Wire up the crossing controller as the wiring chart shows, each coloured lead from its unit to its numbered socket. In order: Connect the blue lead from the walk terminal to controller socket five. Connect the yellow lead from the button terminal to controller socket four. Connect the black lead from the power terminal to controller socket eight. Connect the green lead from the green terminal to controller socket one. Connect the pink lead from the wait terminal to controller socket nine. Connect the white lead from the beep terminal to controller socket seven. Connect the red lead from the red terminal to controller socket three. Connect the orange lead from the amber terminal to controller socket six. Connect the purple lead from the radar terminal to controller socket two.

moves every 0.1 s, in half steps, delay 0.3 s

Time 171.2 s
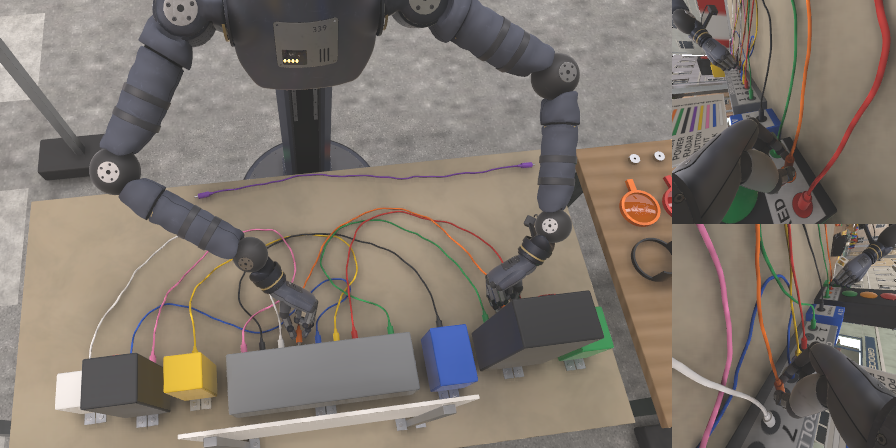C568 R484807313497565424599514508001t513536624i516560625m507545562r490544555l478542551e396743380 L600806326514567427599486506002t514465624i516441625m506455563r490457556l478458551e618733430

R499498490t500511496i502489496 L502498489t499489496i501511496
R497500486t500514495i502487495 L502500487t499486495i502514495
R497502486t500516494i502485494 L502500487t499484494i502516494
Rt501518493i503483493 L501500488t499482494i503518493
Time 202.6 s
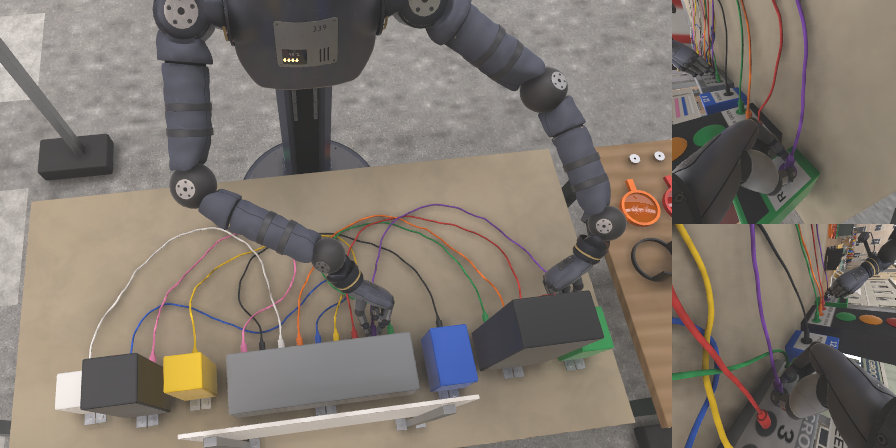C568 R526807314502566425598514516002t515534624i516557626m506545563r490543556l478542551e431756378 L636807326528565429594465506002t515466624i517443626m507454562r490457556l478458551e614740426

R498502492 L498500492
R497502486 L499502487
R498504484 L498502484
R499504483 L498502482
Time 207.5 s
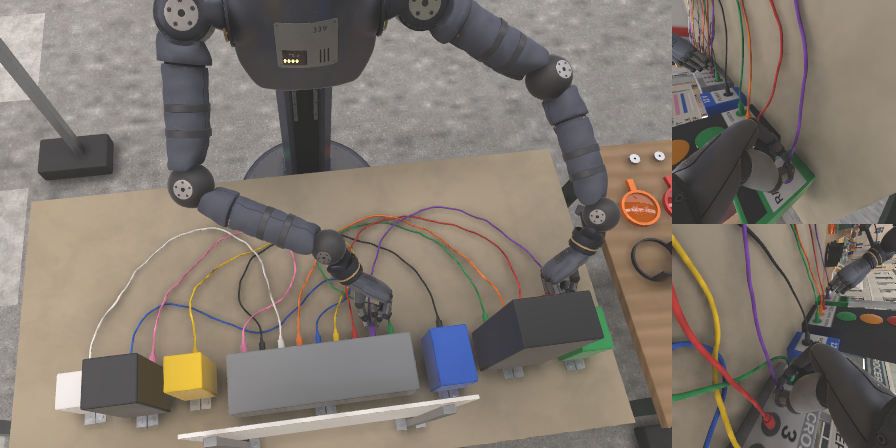C568 R525807318499568426598514511000t515537625i516557626m506543575r490540566l478539559e429758380 L636807331532564430593465511000t515462623i516444624m507457572r490460565l479461558e618738433

Rm500500497r500500497l501500497 Lm500500497r500500497l500500498
Rt501516494m500500497r500500497l501500497 Li502512496m500500497l500500498
Rm500500497 L500500500t501487495m500500497r500499497l500499498
R501500498m500500497r500500497l500500498 L501500498
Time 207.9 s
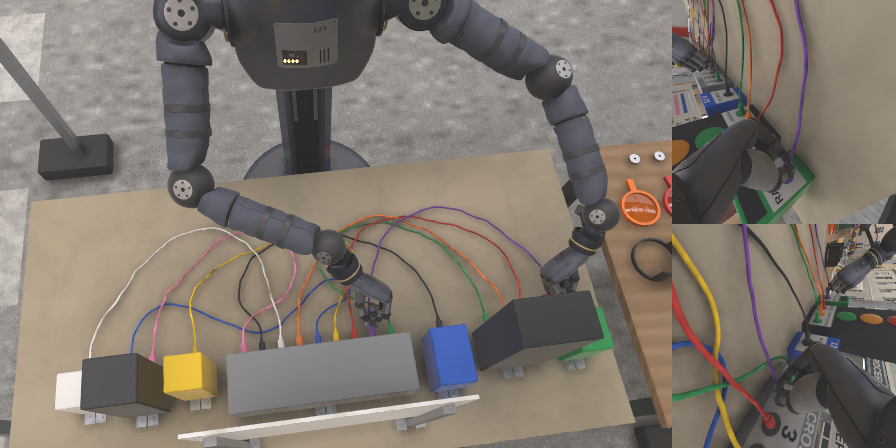C568 R524807318499568426598514511000t515539624i516556625m506544572r490540563l479539557e429758380 L636807331532564430593466511000t515461624i516445624m507456568r490460560l479461555e618738433

R502500497m500500497l500500498 L501500496t501486495i502513495m500499497l500499499
R501500496 L502500494
R498500492m500500497r500501498l500501498 L501500491r499499499l500499499
R497502486 L500498486
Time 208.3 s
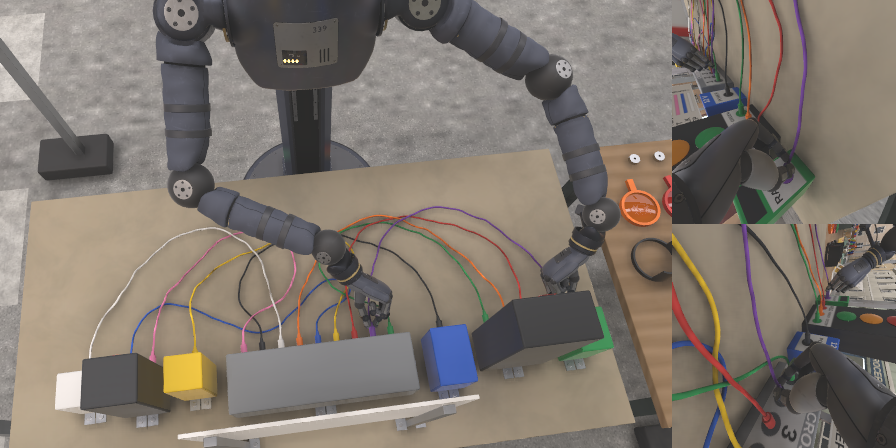C568 R525807318499568426598514511000t516539624i517556625m506544568r490540560l479539554e430758379 L636807331532564430593466510000t515461624i516445625m507456565r490459557l479460552e618738433

R497502479 L501498481
R497502472m500501498r499501499l500501499 L501498474r500498499
R496502466 L501500469
R495502465 L501500467
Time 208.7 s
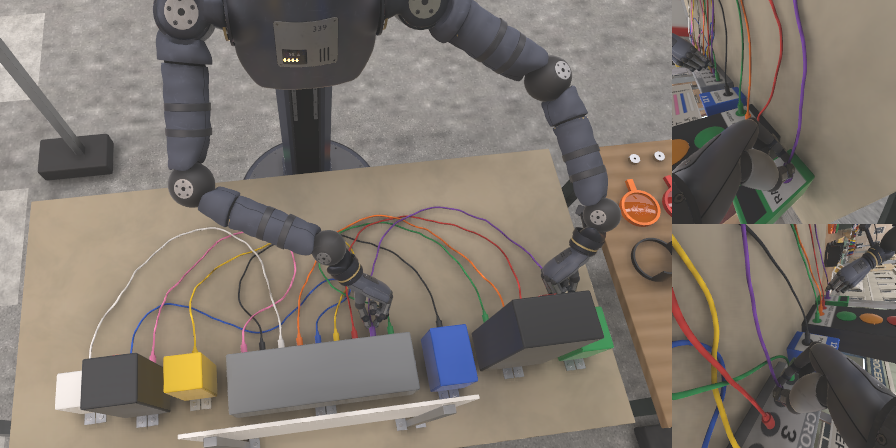C568 R525807318499568426598514511000t517539624i517556625m506544565r491540558l479540552e430757379 L636807331531564430593466510000t516461624i516445625m507455563r490458556l478459551e617739432

R496504466r500501499l500501499 L502502468
R498506482 L501502481
R499506494t499514495i501486495r500502499l500501500 L500502493
R499504497 L499502494
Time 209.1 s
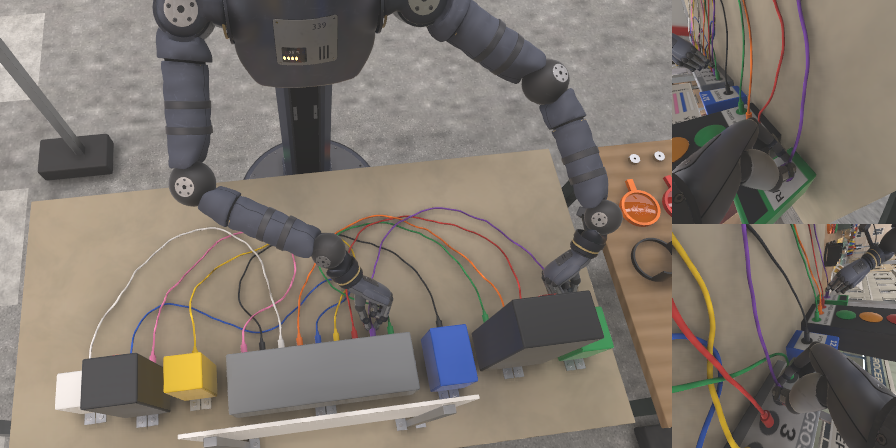C568 R525807317499568427598514512000t518539624i518556625m506545563r490541557l478541551e431756378 L636807330531565430593465510000t518461624i516445625m507455563r490457556l478459551e616739429

Rt499515494i501485494 L500502493499500502500
R500504493 L500502493
hold
R500502493 Lt499486495
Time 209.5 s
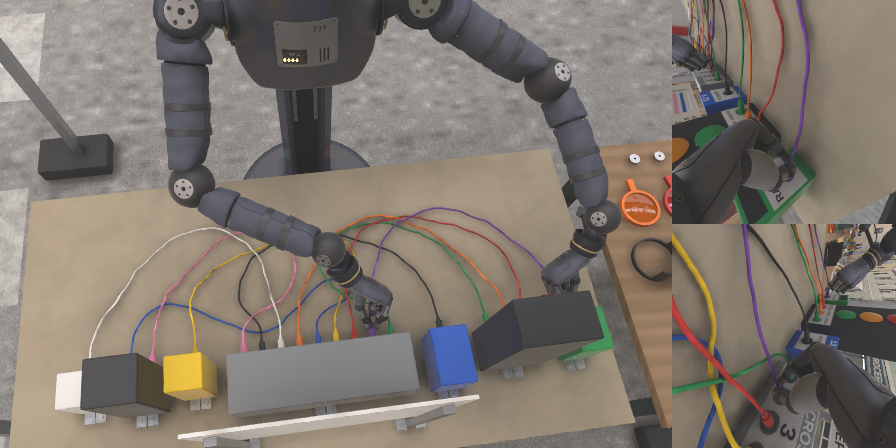C568 R525806317499568426598514512000t517539624i517556626m506545563r490543556l478542551e430757379 L636807330532564430593465510000t518462624i516445625m507455563r490457556l478459551e617739431

R498500496t501509496i502491496m500500502r500499502l500499501 L499500494t499491497i501507497m500500502r500501502l500500501
R497498501t500498499i500501499m500499507r500499504l501498505 L500500500t498502499i500498499m500500504r500501504l501501503
R499498502t499491500i499508500r500496507 L500498500t498509500i499491500m500502508r500503508l501502507
R498494506t499489501i498509500m500499509r500498507 L498494503t498510501i499491501m499501509r500501505l500501504
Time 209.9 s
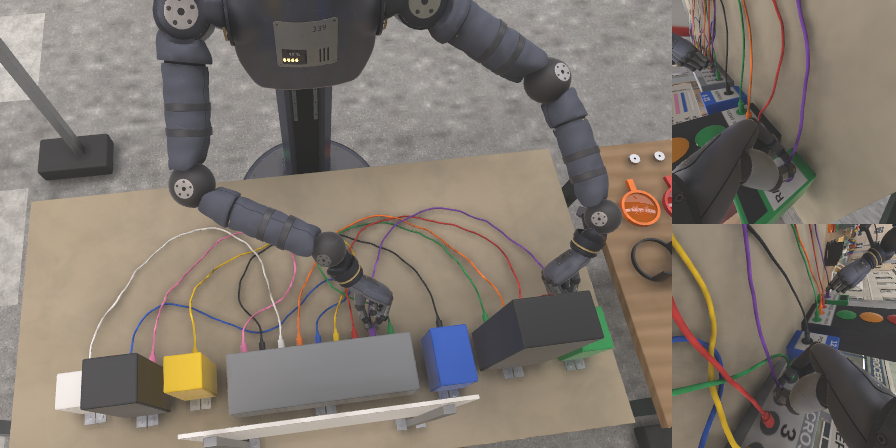C568 R525807317499568426598514511000t516539624i516556625m506545563r490543556l478542551e430757379 L636807330531564430593466510000t517462624i516445625m507455563r490457556l478459551e617739431

R498480513i499508500r500499505 L498480511t499509501i499491501l500501502
R497468522t500496500i499503500r500501503l500500502 L497466522t499503501i499497501m500500502r500500502l500500502
R496454531r500500502 L495454533m500500501
R495444543t500496500i500504500 L495444543t500503500i500497500m500500501r500500502
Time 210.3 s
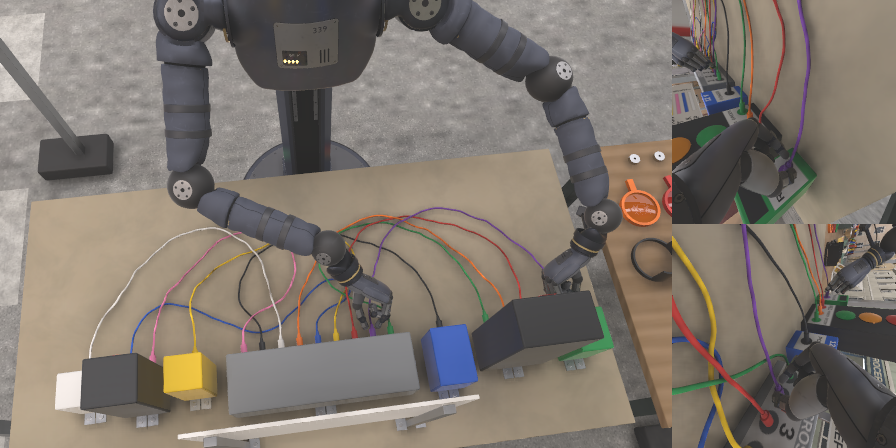C568 R524806318499568426598514511008t515531624i515563625m507543572r490540563l479540556e429757379 L636806330531564430593466510008t515470624i515437625m506457572r490459563l478460557e617738432

R493436553t500488500i500512500l500500502 L495436554t500512500i500488500r500500502l500500501
R492432562t500480500i500520500 L491432564t500520500i500480500
R492432567 L490432568l501500501
R493434568l501499501 L490436568
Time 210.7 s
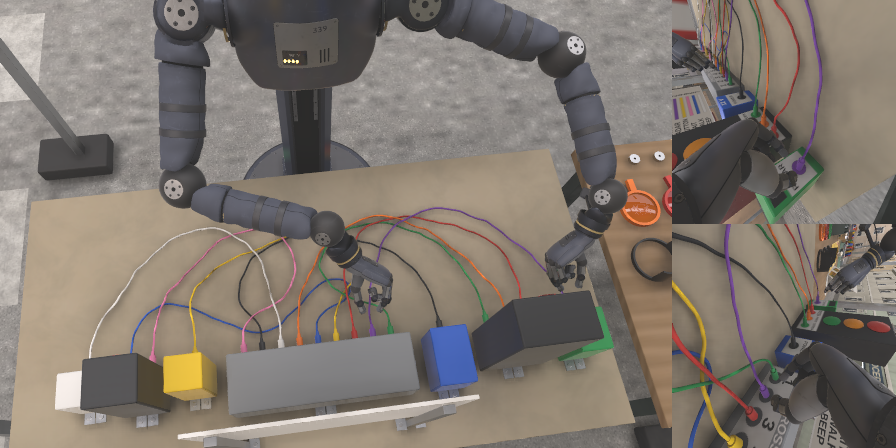C568 R524795326499567426598514511013t515527624i515567625m507543574r490540566l478540558e425757379 L636795338531564430593466511013t515473625i515433625m506457574r490459564l478460558e623730442

R493444560 L493444560
R494456549 L495456550
R494468537 L497468537
R497478527 L497478527
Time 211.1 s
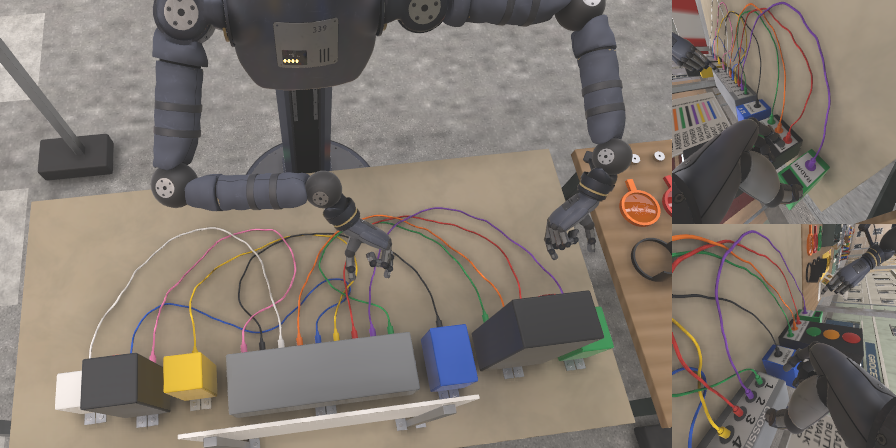C568 R522780341499567426598514511041t515509624i515585625m507543574r490540566l479539559e422756379 L634780353532564430593466511041t514491625i515415626m506456574r490459566l479461559e627712457

R498488513 L498488513
hold
L500500500
hold
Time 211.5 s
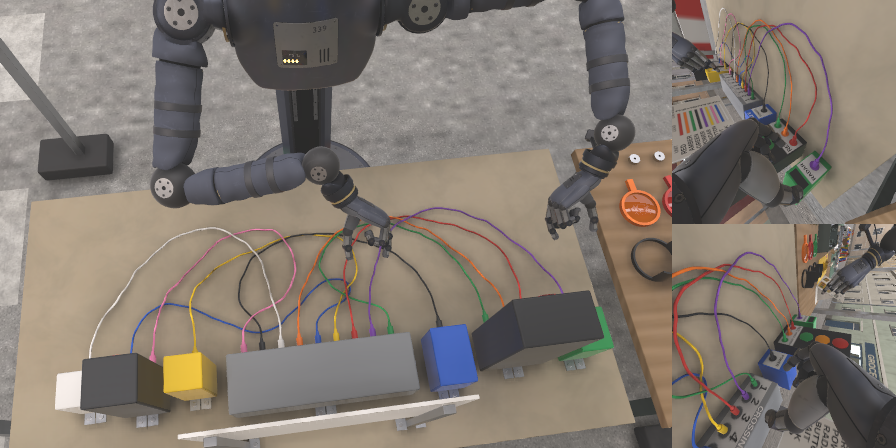C568 R521774348499567426598514511042t515508624i515586625m507543574r490540566l479539560e422755378 L633774360531564430593466511042t515492625i515414626m506456574r490459566l479461559e626699464

hold
hold
hold
hold
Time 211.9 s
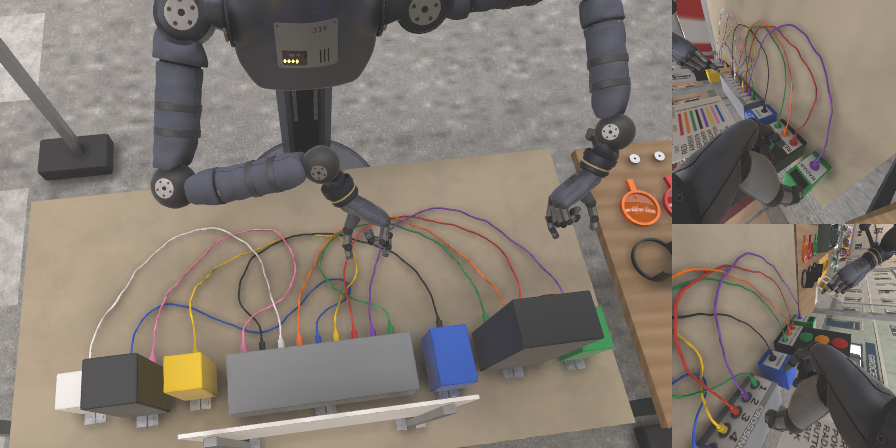C568 R521774348499568426598514511042t515508624i515586625m507543574r490540566l479539560e422755378 L633774361531564430593466510042t515492625i515414626m506456574r490459566l479461559e626698464

hold
hold
hold
hold
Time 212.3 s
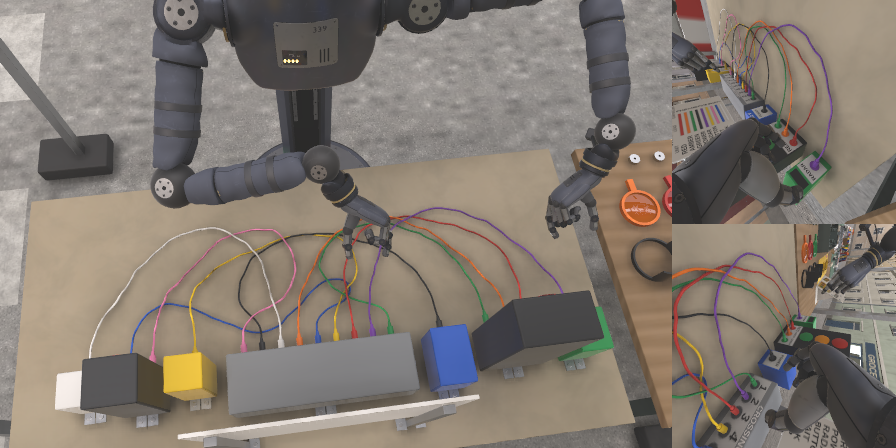C568 R521774348499568426598514511042t515508624i515586625m507543574r490540566l479539560e422755378 L633774361531564430593466510042t515492625i515414626m506456574r490459566l479461559e626698464

hold
hold
hold
hold
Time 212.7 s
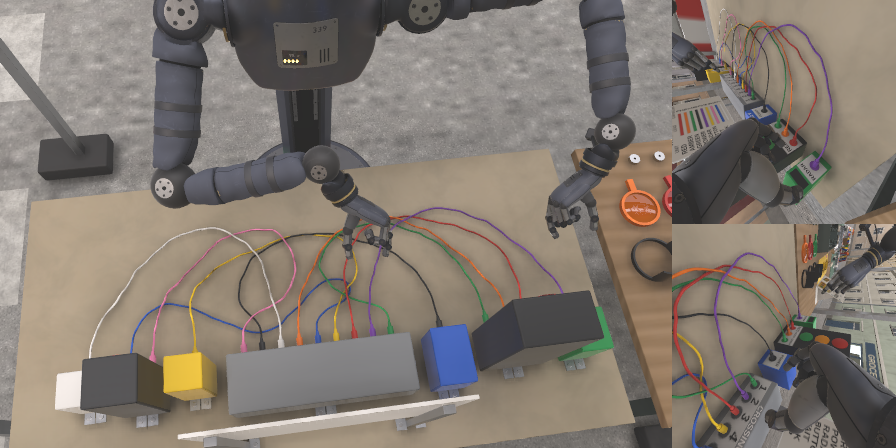C568 R521774348499568426598514511042t515508624i515586625m507543574r490540566l479539560e422755378 L633774361531564430593466510042t515492625i515414626m506456574r490459566l479461559e626698464

done
